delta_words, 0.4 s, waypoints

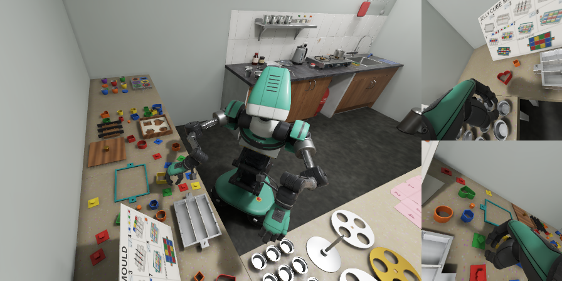R -131 785 598, -9 100 0, -100 -9 1, 11, tips 15 34 124, 24 59 126, 6 60 125, -10 41 66, -22 39 59. L 246 691 318, 0 100 0, 50 0 87, 11, tips 15 -34 124, 24 -60 126, 6 -60 126, -10 -40 66, -21 -39 60. Base. Camera 854, 4 64 77, 100 -7 0

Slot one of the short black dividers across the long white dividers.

R left 78 away 127 cw 15 close 1t500501500i500500500m500499500r500500499l500500500 L right 0t500500500i500499500m500500500r500500500l500500500 B500500500
